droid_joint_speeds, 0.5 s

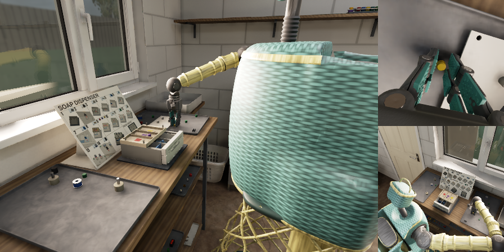R joints 106 51 62 113 -86 -72 -47, 681 -232 924, 0 0 -100, 96 28 0, 20. Torso joints 671. Base. Camera -110 729 1397, 54 -76 -37, -81 -58 -1

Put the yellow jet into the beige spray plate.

[0.02, 0.00, 0.00, 0.00, 0.02, -0.01, 0.00, 1.00, 0.000, 0.000, 0.000, 0.000]
